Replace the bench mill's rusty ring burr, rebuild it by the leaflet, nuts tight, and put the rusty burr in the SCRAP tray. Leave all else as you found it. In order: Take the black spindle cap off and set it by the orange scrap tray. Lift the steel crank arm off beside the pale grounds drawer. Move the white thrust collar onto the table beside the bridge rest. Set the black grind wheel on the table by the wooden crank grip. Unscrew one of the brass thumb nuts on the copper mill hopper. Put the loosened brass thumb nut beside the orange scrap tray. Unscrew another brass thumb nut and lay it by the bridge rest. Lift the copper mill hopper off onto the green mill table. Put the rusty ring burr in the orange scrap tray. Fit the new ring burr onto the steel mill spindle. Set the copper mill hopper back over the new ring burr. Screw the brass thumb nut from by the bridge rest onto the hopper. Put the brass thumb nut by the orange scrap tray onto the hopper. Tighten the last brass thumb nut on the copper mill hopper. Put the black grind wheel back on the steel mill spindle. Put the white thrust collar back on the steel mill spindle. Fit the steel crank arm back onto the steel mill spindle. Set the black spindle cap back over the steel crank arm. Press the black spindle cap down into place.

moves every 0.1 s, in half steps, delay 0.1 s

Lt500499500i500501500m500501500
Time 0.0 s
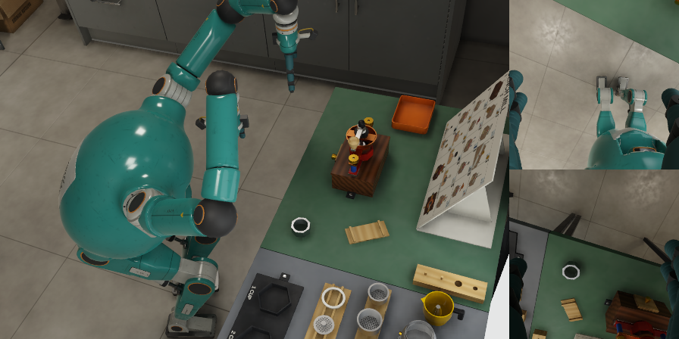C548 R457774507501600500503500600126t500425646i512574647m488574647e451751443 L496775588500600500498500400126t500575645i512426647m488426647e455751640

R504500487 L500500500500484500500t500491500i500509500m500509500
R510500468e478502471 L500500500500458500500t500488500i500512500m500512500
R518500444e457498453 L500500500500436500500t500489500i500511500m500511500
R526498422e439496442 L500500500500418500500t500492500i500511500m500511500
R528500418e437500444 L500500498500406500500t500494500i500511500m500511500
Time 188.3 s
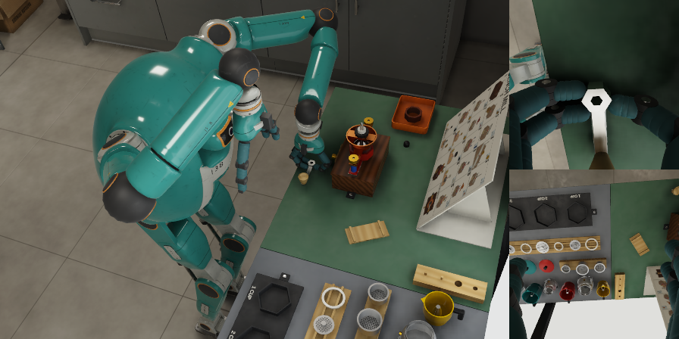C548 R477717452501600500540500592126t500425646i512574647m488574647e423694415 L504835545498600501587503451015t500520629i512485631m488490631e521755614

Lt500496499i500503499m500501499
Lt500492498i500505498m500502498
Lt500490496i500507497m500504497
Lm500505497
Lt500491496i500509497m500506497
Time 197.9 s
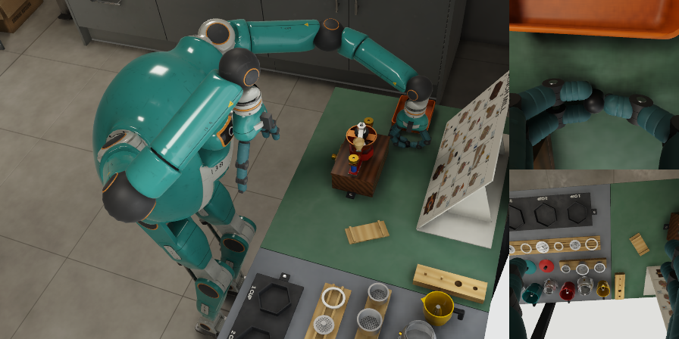C548 R477717452501600500540500592126t500425646i512574647m488574647e423694415 L579835559494600503592507460009t500516629i512490630m488490631e525756601

L500488500m500503499
L498474500
L493450495
L486432490
L473416485
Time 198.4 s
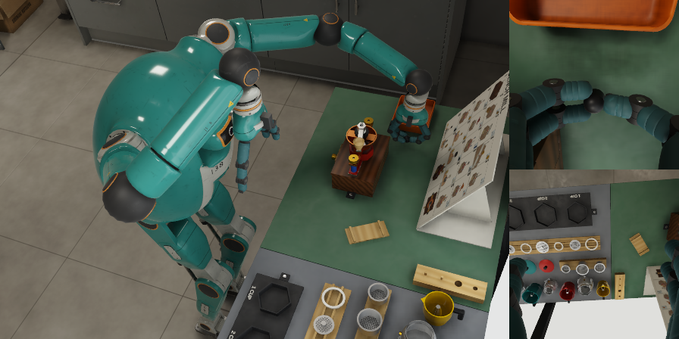C548 R477717452501600500540500592126t500425646i512574647m488574647e423694415 L577827558494600503592507460008t500516629i512490631m488490631e525753603

L461408479
L454406472e497446519
L448410469
L443414466
L441418464
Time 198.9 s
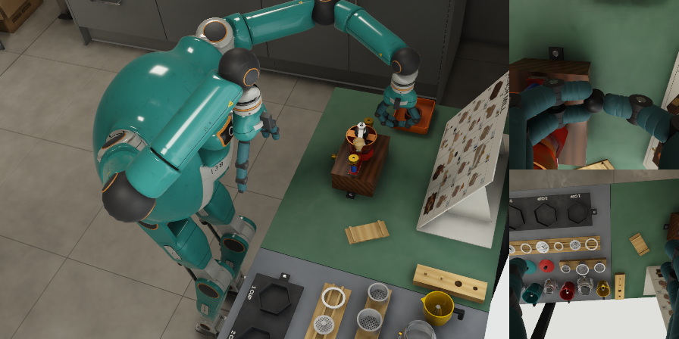C548 R477717452501600500540500592126t500425646i512574647m488574647e423694415 L566802551494600503592506460008t500516629i512490631m488490631e524740609

L436422461
L434424459500500502500
L434434461
L438444463
L451466468
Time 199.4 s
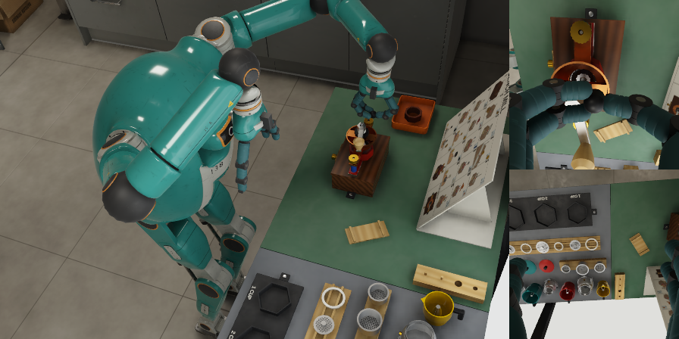C548 R477717452501600500540500592126t500425646i512574647m488574647e423694415 L548782541494600503592506461008t500516629i512490631m488490631e524730609

L465486478
L482496489
hold
hold
hold
L501518504506500501500
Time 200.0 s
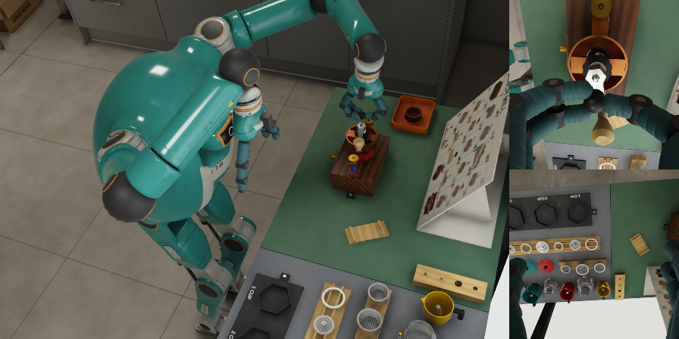C548 R477717452501600500540500592126t500425646i512574647m488574647e423694415 L541778537494600503592507461008t500516629i512490631m488490631e524728607

L501534506511502502500
L501532506509502502500
L501522504506500501500
L500518502
L500516500
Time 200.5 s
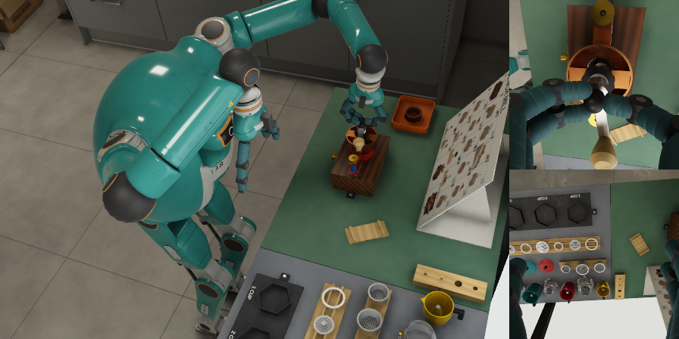C548 R477717452501600500540500592126t500425646i512574647m488574647e423694415 L541785538492599509591511461008t500516629i512490631m488490631e525730604

L500510500
hold
hold
hold
Lt500500502i500500501m500501501
Lt500511511i500487511m500488511
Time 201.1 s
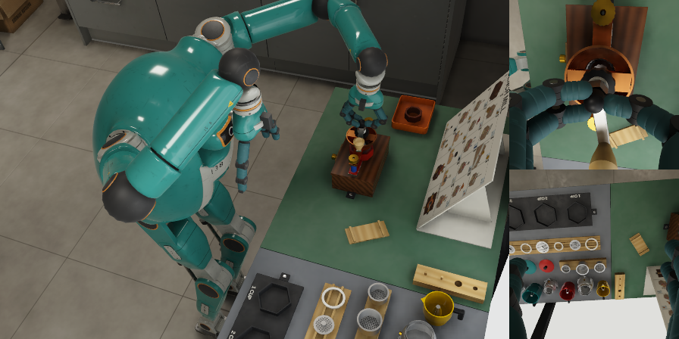C548 R477717452501600500540500592126t500425646i512574647m488574647e423694415 L541787538492599509591511461008t500516629i512490631m488490631e525731604

Lt500532518i500464518m500465518
Lt500550515i500450514m500446514
Lt500544507i500454505m500449504
Lt500526499
Lt500511498i500487498
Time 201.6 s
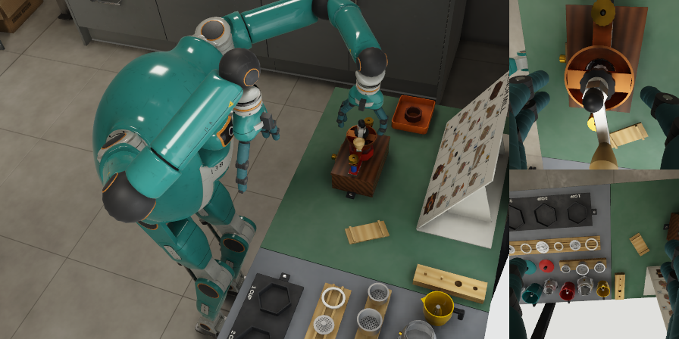C548 R477717452501600500540500592126t500425646i512574647m488574647e423694415 L541787538492599509591511461104t500562648i512442650m488439650e525732604

Lt500506498i500493498m500496498
Lt500504499
Lt500504499i500497499
L500510500498500498500t500501500
L500526500495500497500
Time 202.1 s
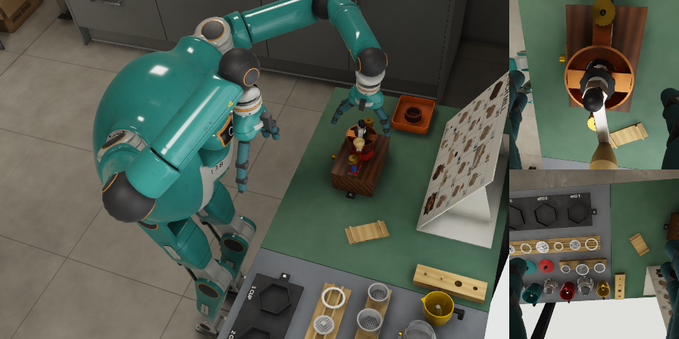C548 R477717452501600500540500592126t500425646i512574647m488574647e423694415 L541787538492599509591510460126t500576646i512427647m488426647e525732605

L500546500493500495500
L500562500490500492500
L500564502490500492500
L500550502493498493500e497516517
L500536500495498495500e498508511
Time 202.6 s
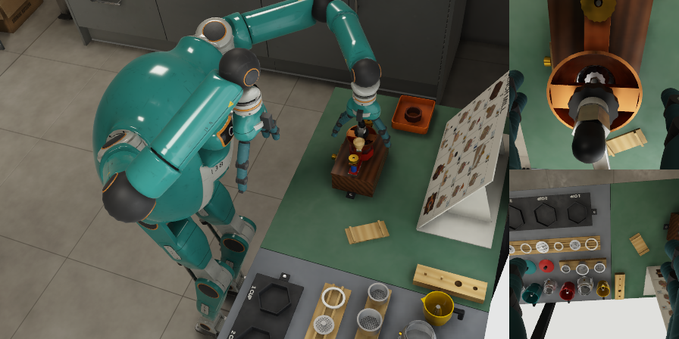C548 R477717452501600500540500592126t500425646i512574647m488574647e423694415 L542800538498600502592503460126t500575646i512426647m488426646e524737609

L500522498
L500516500
L500516500
L500518500
L500524502
